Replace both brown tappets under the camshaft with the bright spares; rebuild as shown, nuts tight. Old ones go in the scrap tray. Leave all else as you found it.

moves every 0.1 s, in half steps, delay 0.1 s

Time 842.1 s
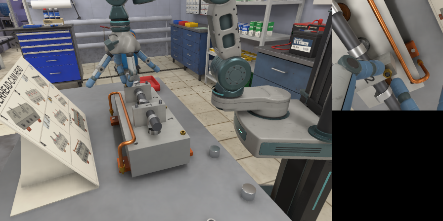C528 R465559418500600499451500587020t500481658i624500638m500520658r376500638e537491425

R500500500500622500500
R500504500500622500500
R500504500500622500500t500505500m500494500
R500502500500620500500
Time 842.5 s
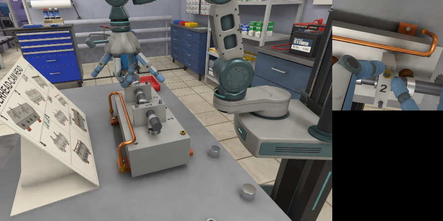C528 R465560418500600500538500593020t500481658i624500638m500520658r376500638e537491421

R500500500500594500500t500505500m500494500
R500500500500546500500t500505500m500494499
R500500500500512500500t500503500m500498499
Rt500512493i498500501m500480488r501500501
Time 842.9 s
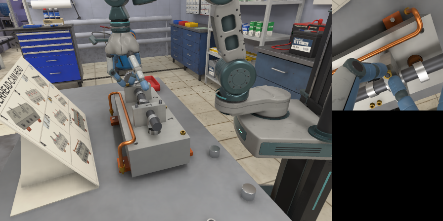C528 R465560418500600500580500560009t500486658i624500638m500514658r376500638e537491418

Rt500523483i495500504m500463472r504500504
R500502500500490500500t500531475i493500506m500454458r507500506
R500506500500450500500t500523482i493500505m500463467r507500506
R500506498500404500500t500524482i493500505m500463466r507500506
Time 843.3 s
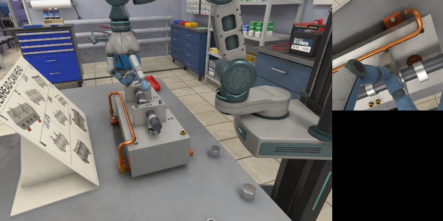C528 R465559418500600500576500565000t500492654i619500642m500506654r381500642e537491418

R500508498500382500500t500525481i493500505m500462465r507500505
R500508498500376500500i493500505m500462464r506500505
R500508498500376500500i493500505r505500504
R500508498500376500500i493500504r506500504
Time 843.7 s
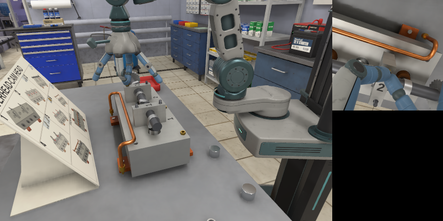C528 R465559418499600500503500600000t500492654i611500648m500506654r388500648e537491421

R500508498500376500500i493500504r502500501e496502526
R500508498502376498500i492500504e496502526
R500508500502376498500r502500501
R500508500500376498500i494500503r504500503
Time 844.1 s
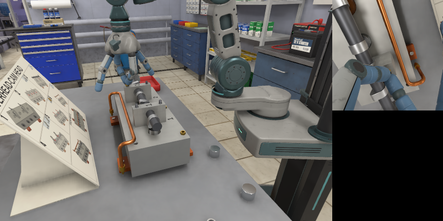C528 R464559418499600500424499565000t500492654i602500653m500507654r392500650e537491426

R500508500500376500500r505500503
R500508500500376500500
R500508500500376498500r499500499
R500508500500376498500r501500500
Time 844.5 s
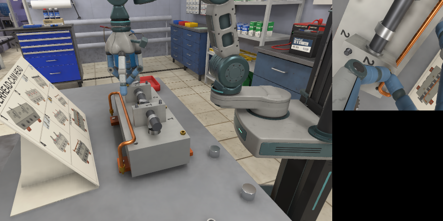C528 R464559418499600500402499481000t500492654i598500655m500507654r397500653e536491430

R500508500502376500500
R500508500502376500500r503500502
R500508500500376500500r504500502
R500508500500378500500
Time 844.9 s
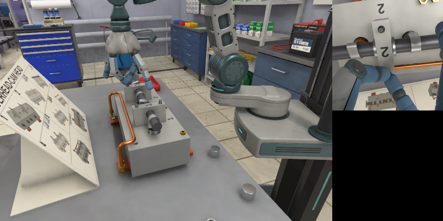C528 R465559418499600500454500411000t500492654i598500655m500506654r398500654e535492433

R500508500502378500500r501500500
R500508500502376500500r501500500
R500508500500376500500r502500501
R500508500500376500500m500462465
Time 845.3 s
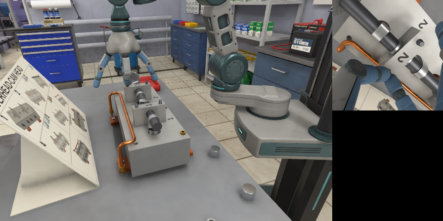C528 R465559418500600500540500408000t500492654i598500655m500506654r400500655e535492436

R498506500502376500500t500517488i507500497m500472477r495500497
R498504500502392500500t500502498i518500490m500493494r485500491
R498502500500476500500t500490503i520500487m500511503r479500487
R498500500500566500500t500488504i516500489m500513504r483500488
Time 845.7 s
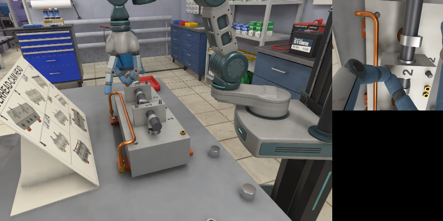C528 R465559418500600500593500462000t500492654i609500650m500507654r393500651e534493438

R500500500500612500500i511500491m500512504r487500490
R502502500500622500500i507500494m500509503
R500500500500622500500t500499500i504500496m500503501r496500496
R500500500500622500500
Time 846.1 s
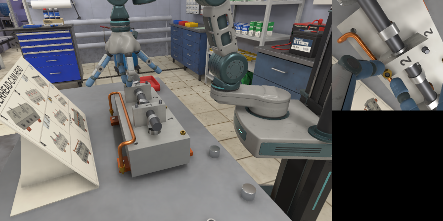C528 R465559418500600500538500408020t500480658i623500640m500519657r377500639e535493436

R498500500500622500500
R500500500500622500500
R500500500498622500500
R500500500498622500500
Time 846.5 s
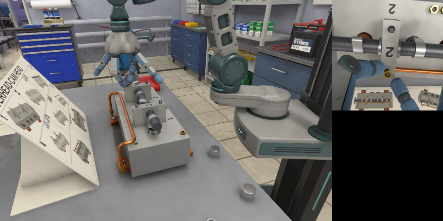C528 R465559418500600500452500412020t500481657i624500638m500520658r376500638e535492433

R500500502500622500500
R500500500500620498500
R500500498500620498500
R500500500500622500500
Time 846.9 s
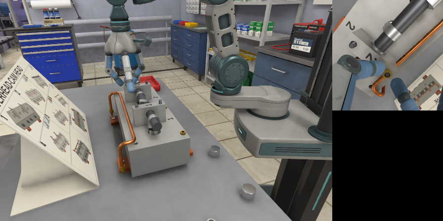C528 R465559418500600500401500483020t500481657i624500638m500520658r376500638e536491430

R500500500500622500500
R502500500500620500500
R500500500500620500500
R500500500500622500500
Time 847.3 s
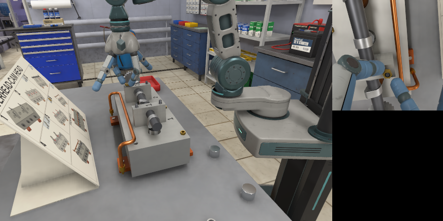C528 R465559418500600500425500566020t500481657i624500638m500520658r376500638e536491426

R500500500500622500500
R500500500500620500500
R500502500500620500500
R500504500500622500500t500505500m500494500
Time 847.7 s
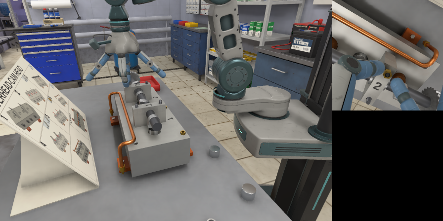C528 R465559418500600500494500600020t500481657i624500638m500520658r376500638e536491421

R500504500500622500500e503500490
R500502500500612500500t500505500m500494500
R500500500500572500500t500505500m500499500
Rt500506497m500490495
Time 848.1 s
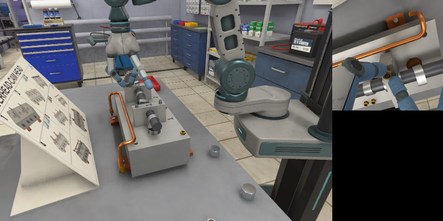C528 R465560418500600500577500564011t500485658i624500638m500515658r376500638e537491419

Rt500517489i497500502m500472481r503500503
Rt500527479i494500505m500457464r506500505
Rt500529478i493500506m500455459r507500506
R500506500500472500500t500523483i493500505m500464467r507500505
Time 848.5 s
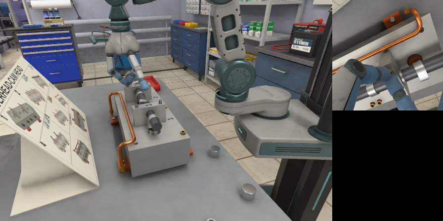C528 R465559418500600500580500560000t500493653i620500641m500507653r380500642e537491418

R500506500500426500500t500524482i493500505m500463466r507500505
R500508500500390500500i493500505r507500505
R500508500500378500500i493500505r507500505
R500508500500376500500i493500505r507500505
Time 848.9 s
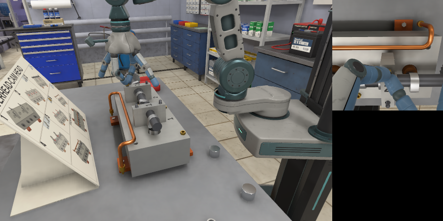C528 R465559418500600500536500593000t500493653i612500648m500507654r388500648e537491420

R500508500500376500500i493500504r507500504
R500508500500376500500i493500504r507500504
R500508500500376500500i493500504r506500503
R500508500500376500500i493500504r506500503
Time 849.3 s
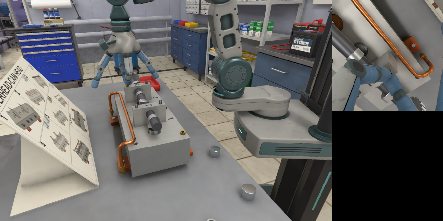C528 R465559418499600500449500586000t500492653i604500653m500507654r396500653e537491424

R500508498500376498500
R500508498502376498500i497500501r504500502
R500508500502376500500
R500508500500376500500
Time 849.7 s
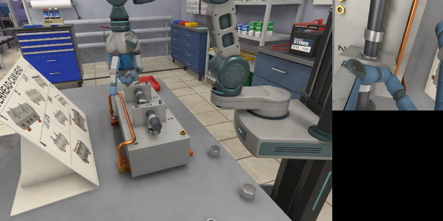C528 R465559418499600500401499514000t500493653i598500656m500507654r401500655e536491428

R500508500500376498500
R500508500500376498500
R500508500500376500500
R500508500502376500500
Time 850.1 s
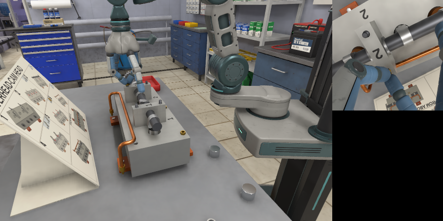C528 R465559418500600499427499432000t500493653i598500656m500507654r402500656e536491432

R500508500502376500500
R500508500502378500500
R500508500500378500500
R500508500500376500500
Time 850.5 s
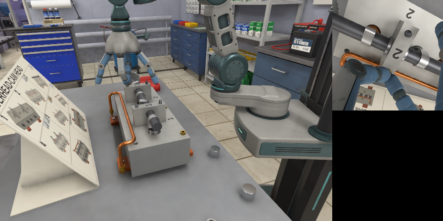C528 R465559418499600500507500400000t500492653i598500656m500507654r402500656e535492435

R500508500502376500500
R500508500502376500500t500521484i502500499m500466470r498500499
R500506500502376500500t500509494i512500494m500482487r488500493
R500500500t500494502i518500489m500504500r485500491
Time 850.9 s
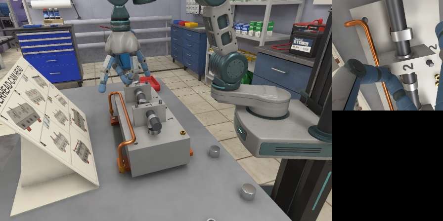C528 R465559418500600500583500444000t500492653i599500655m500507654r401500655e534493437

R500492500500516500500t500488504i519500487m500513504r481500488
R500490500500582500500i515500489r483500487
R500492500500606500500
R500498500500610500500i506500495
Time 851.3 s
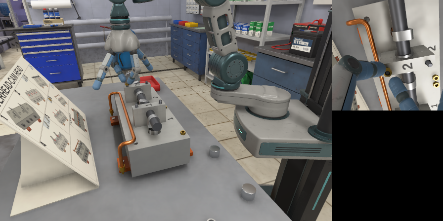C528 R465558418500600500578500438014t500483657i618500643m500516656r382500644e535493437

R498500500498608500500
R500502500498608500500i502500498
R500502500500608498500
R500502500500608498500t500504500m500495500
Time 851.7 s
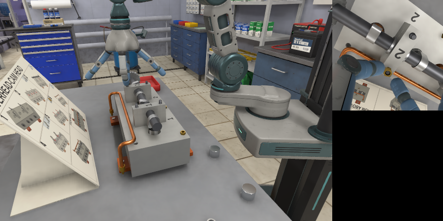C528 R465558418500600500499500400020t500480657i624500638m500519657r376500639e535492435

R500502500500608500500
R500502500500584500500t500505500m500495500
R500500500500540500500t500505500m500495500
R500500500500510500500t500505500m500495500
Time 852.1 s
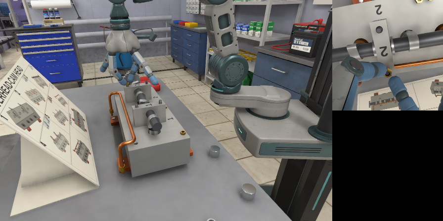C528 R465558418500600500438500422010t500485657i624500638m500515658r376500638e536492432

Rt500505500m500495500
Rt500505500m500495500
Rt500505500m500495500
Rt500506497i499500501m500490495
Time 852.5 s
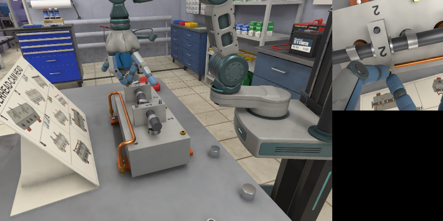C528 R465558418500600500437500423000t500491658i624500638m500510658r376500638e536491432

R500500500500492500500t500519488i496500504m500471480r503500502
R498500500500450500500t500529478i494500505m500457462r506500505
R498500500500406500500t500532474i493500506m500455456r507500506
R498500500500384500500i493500505r507500505
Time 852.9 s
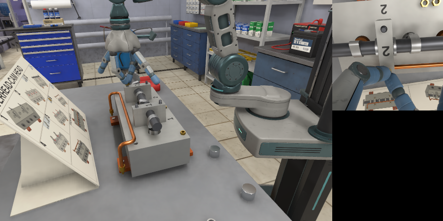C528 R465558418500600500457500410000t500493657i620500642m500506657r380500642e536492432

R500500500500378500500t500531475i493500505r507500505
R500498500500378502500i493500505r507500505
R500498500500380502500i493500505r507500505
R500498500500380500500i493500505r507500505
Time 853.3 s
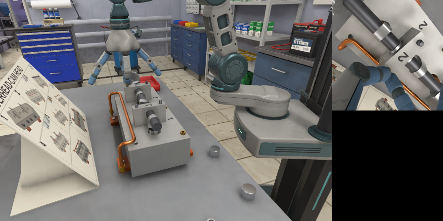C528 R465557418500600500543500410000t500494656i612500648m500506657r388500648e535492436

R500500500500388500500i493500504r507500504
R500496500500428500500i493500504r507500504
R500492500i494500503r506500503
R500484498500496502500i494500503r506500503
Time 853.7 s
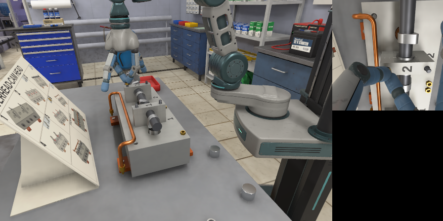C528 R465557418500600500589500454000t500494656i603500653m500506657r396500653e534493438

R500480500i495500502r505500503
Ri496500502r504500502
R500496500
hold
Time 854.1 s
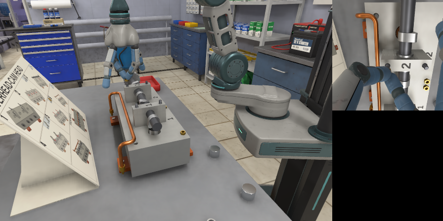C528 R465554418499600500589500454000t500494656i598500655m500506657r401500656e535493438

hold
R511500519500548498500
R524500541500594498500
R531500550500614500500
R531498550500616500500
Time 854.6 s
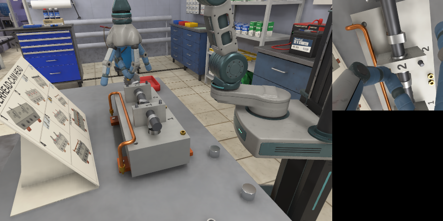C528 R467554422500600500569500428000t500494656i597500656m500506657r403500656e537492439

R531500548500616498500
R531500548500616498500
R531500548500616500500
R531500548500616500500
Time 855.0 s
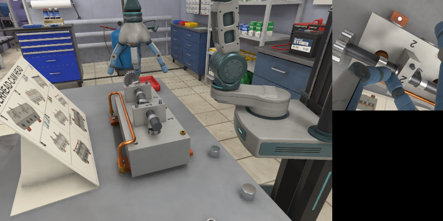C528 R474554433500600500491500400000t500494656i597500656m500506657r403500656e545490441

R531502548500614498500
R529506546500610498500e526498504
R524524537500594498500
R518544527500570498500
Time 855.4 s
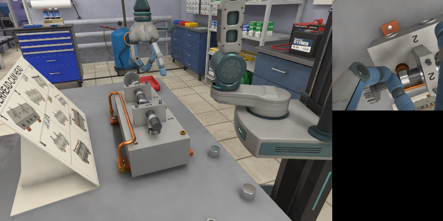C528 R480555443500600500420499440000t500494656i597500656m500506657r403500656e553489442

R507564514500536500500
R502576504500512500500
R500566500
R500546498m500456457
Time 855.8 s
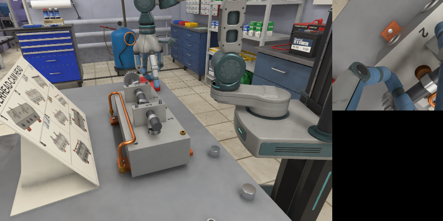C528 R482567446500600500405500469000t500494656i597500656m500506657r403500656e553489442

R500522498t500521484i507500496m500466471r493500496
R500508500t500503495i517500490m500491491r483500490
Rt500489501i520500488m500510500r480500488
Rt500488502i518500488m500513501r485500490
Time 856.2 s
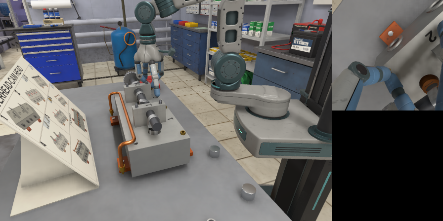C528 R482574446500600500405500469000t500493656i603500653m500506656r397500653e552489442

Ri513500490r487500490
Ri508500493r492500493
hold
hold
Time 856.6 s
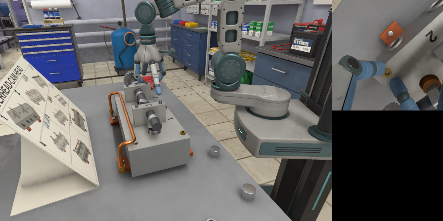C528 R482574446500600500405500469018t500481658i622500640m500518657r378500640e552489442

hold
R500480500
R500460500
R502440500
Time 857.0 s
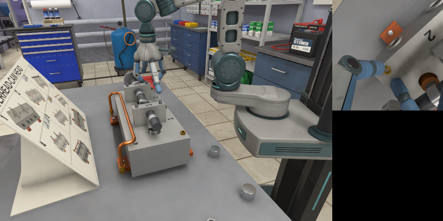C528 R482572446500600500405500469019t500481658i624500638m500519657r376500638e552489442

R502432500
R500436500
R500448500
R498470500
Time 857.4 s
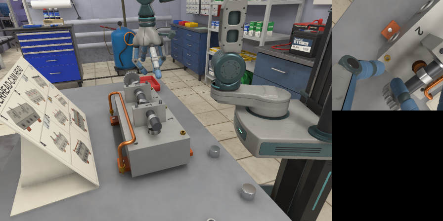C528 R482559446500600500405499469019t500481658i624500638m500519657r376500638e554489442

R500490500
hold
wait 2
Rt500496501i499500501m500504502r501500501
Rt500478506i492500507m500522506r508500507
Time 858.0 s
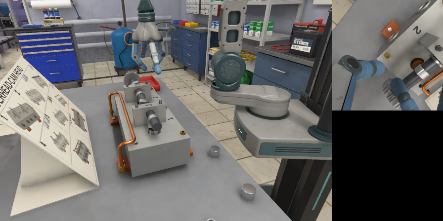C528 R482555446500600500405500469019t500481658i624500638m500519657r376500638e554489442

Rt500452506i481500514m500548507r519500514
Rt500441501i474500517m500563500r526500517
Rt500449494i477500513m500555494r523500513
Ri485500507
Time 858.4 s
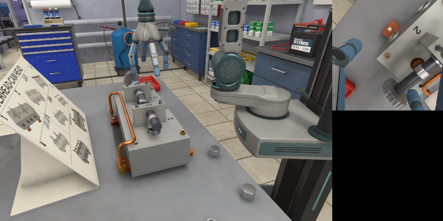C528 R482555446500600500405500469124t500427664i604500653m500570664r396500653e554489442

Rm500515495
Rt500496498
hold
R495500486500486500500t500511499i488500500m500489499r513500500
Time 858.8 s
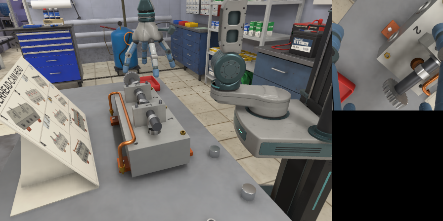C528 R482555446500600500405500469160t500407658i594500657m500593658r406500657e554489442

R486502463500462500500t500512500i488500500m500488500
R476502437502438500500t500511500i489500500m500489500r511500500
R469502422502422500500t500511500i489500500m500489500r510500500
R469502422500422500500t500512500i489500500m500489500r511500500
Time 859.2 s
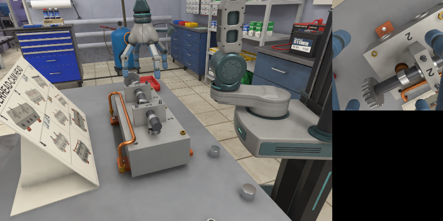C528 R479555437500600500420500440142t500420658i581500658m500581658r419500658e552489441

R474502433500432500500t500511500i489500500m500489500r511500500
R481510447498452502500t500511500i489500500m500489500r510500500
R485524457498474502500t500511500i489500500m500489500r511500500
R490534471t500511500i489500500m500489500r511500500
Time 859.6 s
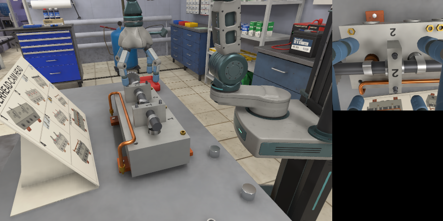C528 R474557424500600500453500412114t500434658i568500658m500568658r431500658e545490437

R493536486500498500500t500511500i489500500m500489500r511500500
R498528496t500505500i496500500m500496500r504500500
Rt500505500i495500500m500495500r504500500
Rt500505500i495500500m500495500r505500500
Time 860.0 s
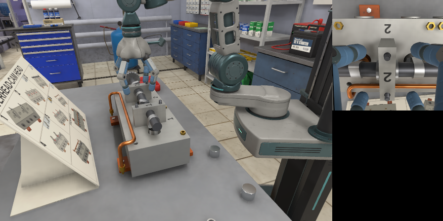C528 R473563421500600500455500411093t500445658i558500658m500558658r441500658e542490436

Rt500505500
Rt500505500i495500500m500495500r505500500
Rt500505500i495500500m500495500r505500500
Rt500506500i495500500m500495500r505500500
